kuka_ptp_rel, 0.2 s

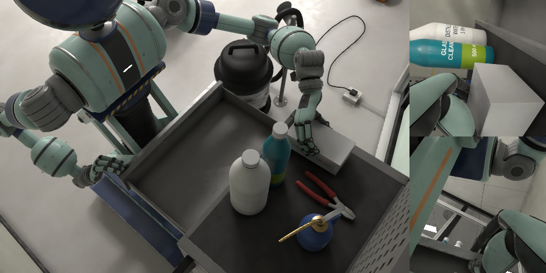R joints -58 16 -3 118 -5 75 13, 193 -175 55, 89 45 8, -7 -3 100, 8, tips 15 34 124, 21 56 126, 4 58 122, -12 68 121. L joints 45 47 -28 105 77 -60 -70, 626 221 172, 73 -4 -68, -1 100 -7, 87, tips 14 1 125, 21 -103 124, 4 -98 126, -12 -97 122. Torso joints 361. Camera 782 -332 1080, -39 34 -86, 75 66 -8

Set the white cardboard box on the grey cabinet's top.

R: GRIP(0.3)
L: PTP_REL {A1 0.24, A2 -0.17, A3 -0.12, A4 0.00, A5 -0.18, A6 -0.12, A7 0.23}
L: GRIP(71.9)
L: SET_thumb({thumb_x 0.7, thumb_y 1.1, thumb_z -0.1})
